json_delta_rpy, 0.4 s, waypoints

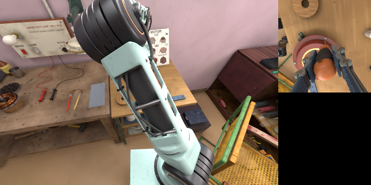R 533 106 226, 0 0 -100, 97 25 0, 31. Base. Camera -4 132 669, 62 -2 -78, -4 -100 0

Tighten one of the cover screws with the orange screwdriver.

{"arm": {"position": {"x": -0.4, "y": -2.4, "z": 1.2}, "rotation": {"roll": 0.4, "pitch": -0.3, "yaw": 55.0}, "grip": 0.01}, "base": {"forward": -0.1, "left": 0.0, "turn_left": 0.0}}
